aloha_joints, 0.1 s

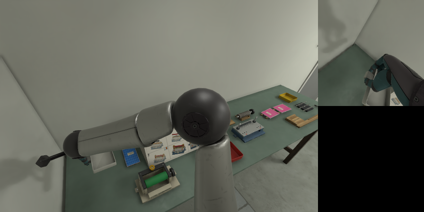R joints -18 29 45 100 -64 41 72, 416 410 292, 0 0 -100, 90 43 0, 9, tips 17 29 124, 16 62 126, 6 45 63, -10 43 56, -22 42 51. Torso joints 767. Base. Camera 27 150 845, 79 -8 -61, -10 -100 0
[-0.315, 0.502, 0.790, 1.739, -1.112, 0.711, 1.258, 0.09, 0.017, 0.029, 0.124, 0.016, 0.062, 0.126, 0.006, 0.045, 0.063, -0.010, 0.043, 0.056, -0.022, 0.042, 0.051, 0.767, 0.000, 0.000, 0.000]

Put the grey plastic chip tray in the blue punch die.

[-0.315, 0.502, 0.790, 1.739, -1.112, 0.711, 1.258, 0.00, 0.019, 0.056, 0.114, 0.020, 0.034, 0.113, 0.006, 0.045, 0.063, -0.010, 0.042, 0.056, -0.022, 0.042, 0.051, 0.767, 0.014, -0.032, 0.024]
